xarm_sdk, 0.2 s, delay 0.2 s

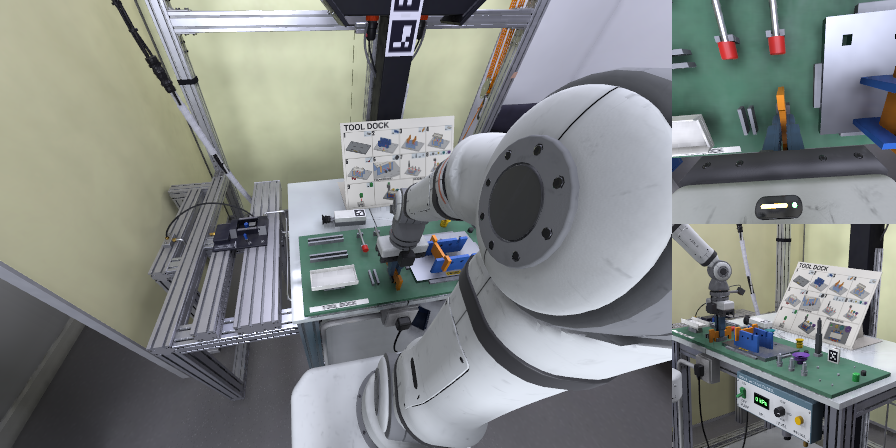R 335 -76 40, 0 0 -100, 0 -100 0, 7. Camera 4 137 562, 71 -12 -69, -16 -99 0
arm.set_servo_cartesian([334.8, -76.4, 40.2, 179.9, 0.0, 0.3])
arm.set_gripper_position(53)

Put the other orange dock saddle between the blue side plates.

arm.set_servo_cartesian([336.5, -97.0, 108.4, 179.9, -0.1, 0.2])
arm.set_gripper_position(0)
